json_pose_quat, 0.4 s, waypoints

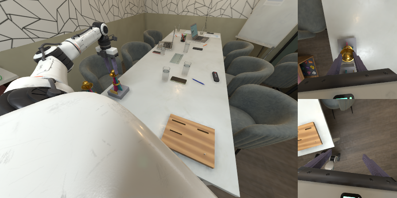R 465 -345 342, 0 0 -100, 0 -100 0, 128. L 354 707 207, 1 1 -100, 44 -90 0, 44. Base. Head 48 47. Camera 123 59 596, 46 51 -73, 75 -67 0
{"right": {"position": [0.465, -0.345, 0.342], "rotation": [0.000, -1.000, 0.001, 0.000], "gripper": 0.128}, "left": {"position": [0.354, 0.707, 0.207], "rotation": [0.003, -0.974, -0.226, -0.004], "gripper": 0.044}, "base": [0.000, 0.000, 0.000], "head": [0.842, 0.817]}

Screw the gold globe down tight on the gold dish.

{"left": {"position": [0.354, 0.706, 0.207], "rotation": [0.001, -0.851, -0.526, -0.004]}}
